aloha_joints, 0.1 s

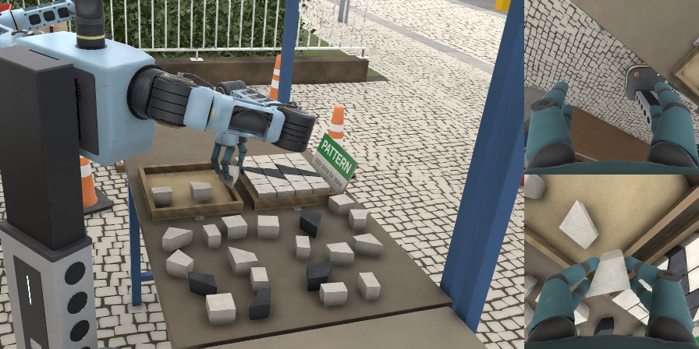R joints 71 43 -85 115 -106 89 -119, 404 -123 937, 0 -1 -100, 98 18 0, 30, tips 19 -23 130, 19 23 130, -19 33 131, -19 -38 131. L joints 107 96 -93 121 -84 103 -63, 352 404 1090, 0 0 -100, 0 -100 0, 112, tips 19 66 131, 19 -66 131, -19 -66 131, -19 66 131. Torso joints 754. Base. Camera -761 -1058 1646, 74 52 -44, 60 -80 7
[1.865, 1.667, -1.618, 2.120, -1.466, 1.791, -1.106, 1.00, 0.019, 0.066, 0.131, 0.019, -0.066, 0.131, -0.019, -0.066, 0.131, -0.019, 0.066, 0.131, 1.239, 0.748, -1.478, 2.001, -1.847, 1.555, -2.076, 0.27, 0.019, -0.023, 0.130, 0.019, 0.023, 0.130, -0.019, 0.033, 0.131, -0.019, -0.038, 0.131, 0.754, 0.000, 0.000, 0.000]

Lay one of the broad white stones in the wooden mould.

[1.865, 1.669, -1.618, 2.120, -1.465, 1.790, -1.107, 1.00, 0.019, 0.066, 0.131, 0.019, -0.066, 0.131, -0.019, -0.066, 0.131, -0.019, 0.066, 0.131, 1.267, 0.490, -1.504, 1.847, -1.847, 1.567, -2.235, 0.13, 0.019, -0.010, 0.126, 0.019, 0.004, 0.124, -0.019, 0.008, 0.124, -0.019, -0.014, 0.127, 0.754, 0.000, 0.000, 0.000]
